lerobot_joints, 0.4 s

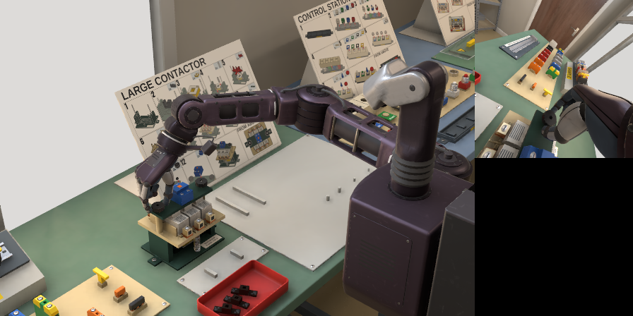R joints 95 11 -88 69 108 -60 -24, 541 114 132, -1 0 -100, 18 98 0, 15, tips 12 20 104, 12 59 105, 5 36 61, -8 33 54, -18 33 48. Torso joints 606. Base. Camera -394 896 979, 58 -63 -52, -74 -67 -1
{"j1.pos": 95.2, "j2.pos": 10.5, "j3.pos": -88.5, "j4.pos": 69.4, "j5.pos": 108.4, "j6.pos": -60.1, "j7.pos": -23.9, "grip.pos": 19, "thumb_x.pos": 11.9, "thumb_y.pos": 20.0, "thumb_z.pos": 104.4, "index_x.pos": 12.4, "index_y.pos": 59.0, "index_z.pos": 105.5, "middle_x.pos": 5.3, "middle_y.pos": 36.3, "middle_z.pos": 61.1, "ring_x.pos": -7.9, "ring_y.pos": 33.4, "ring_z.pos": 53.6, "little_x.pos": -18.1, "little_y.pos": 32.9, "little_z.pos": 48.1, "t1.pos": 605.7, "forward.pos": 0.0, "left.pos": 0.0, "turn_left.pos": 0.0}

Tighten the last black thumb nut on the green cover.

{"j1.pos": 93.5, "j2.pos": 0.6, "j3.pos": -85.9, "j4.pos": 45.7, "j5.pos": 123.0, "j6.pos": -78.9, "j7.pos": -65.1, "grip.pos": 0, "thumb_x.pos": 12.9, "thumb_y.pos": 28.3, "thumb_z.pos": 103.1, "index_x.pos": 13.6, "index_y.pos": 49.2, "index_z.pos": 104.0, "middle_x.pos": 4.9, "middle_y.pos": 36.5, "middle_z.pos": 61.7, "ring_x.pos": -7.9, "ring_y.pos": 33.5, "ring_z.pos": 55.4, "little_x.pos": -17.6, "little_y.pos": 32.9, "little_z.pos": 49.4, "t1.pos": 608.4, "forward.pos": 0.0, "left.pos": -0.1, "turn_left.pos": 0.0}
